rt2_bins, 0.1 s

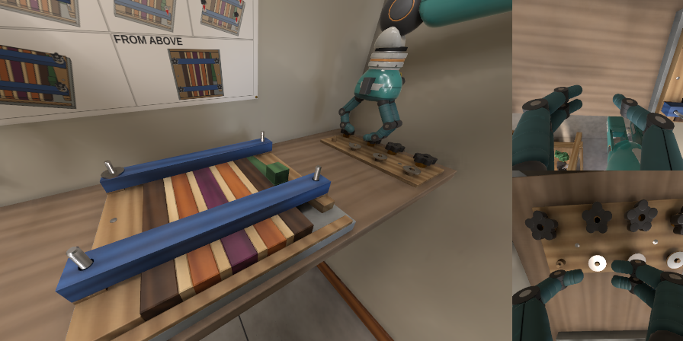R 473 -427 47, 1 1 -100, -99 -11 -1, 35, tips 0 -27 130, 12 25 131, -12 26 131. L 363 276 131, 1 -1 -100, 10 -99 1, 44, tips 0 31 145, 12 -30 147, -12 -30 146. Base. Head -22 33. Camera 191 -33 211, 78 -31 -55, -37 -93 0

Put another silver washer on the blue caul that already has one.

0 128 128 125 128 128 128 183 128 128 128 128 128 128 128 128 128 128 128 128 128 128 128 166 128 128 128 128 128 128 128 128 128 128 128 128 128 128
